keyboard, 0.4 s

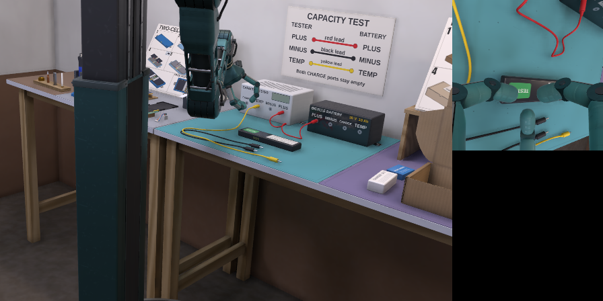R 100 415 1679, 58 82 -1, 46 -33 -82, 26, tips 0 -21 137, 18 11 137, -19 11 136. Base. Camera 512, 2 32 95, 100 -7 0

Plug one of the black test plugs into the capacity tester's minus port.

> a3 f16 s95 i2 e27 j2
